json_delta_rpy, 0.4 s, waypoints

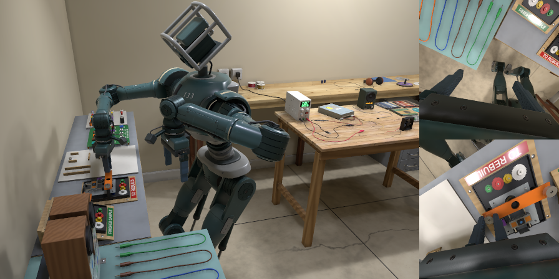R 416 -112 76, 0 0 -100, 49 87 0, 19. L 284 289 232, 0 0 -100, 0 -100 0, 110. Base. Camera 647 1144 755, -45 -79 -41, -87 49 0

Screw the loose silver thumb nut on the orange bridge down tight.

{"right": {"position": {"x": -0.2, "y": -0.4, "z": 0.0}, "rotation": {"roll": 0.0, "pitch": 0.0, "yaw": -8.2}, "grip": 0.09}, "left": {"position": {"x": 0.2, "y": -0.3, "z": 0.2}}, "base": {"forward": -0.2, "left": 0.1, "turn_left": 0.0}}
